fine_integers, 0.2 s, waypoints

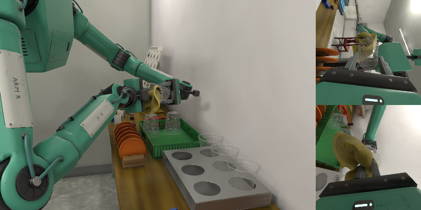R 414 89 275, 58 81 -10, -7 17 98, 16. L 475 174 259, -57 -81 10, -9 18 98, 59. Base. Camera 347 -817 452, 11 97 -23, 99 -11 0
41425,8934,27545,4614,19596,16853,1608,47518,17403,25926,13678,-5686,-3543,5910,0,0,0

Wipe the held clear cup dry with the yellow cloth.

38974,5308,27941,4595,19504,16951,877,47555,17552,25925,13904,-6068,-3523,5680,14,10,1
